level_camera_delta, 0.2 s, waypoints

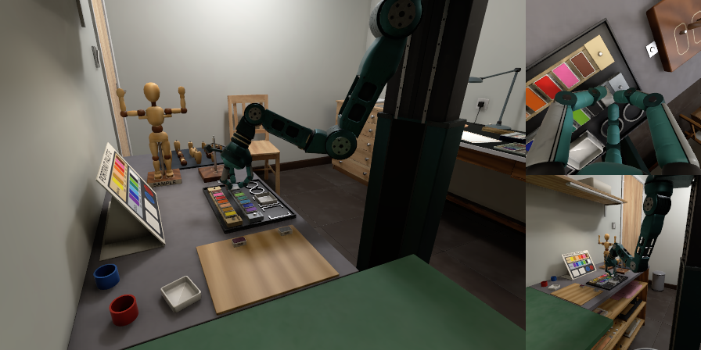R -99 375 876, -13 94 32, 62 -17 76, 18, tips 0 -21 152, 8 5 148, -19 11 153. Base. Camera 1215, 0 37 93, 100 1 0

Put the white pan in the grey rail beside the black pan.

R501499500500499500521t500493501i516509505m494503499 B500500501
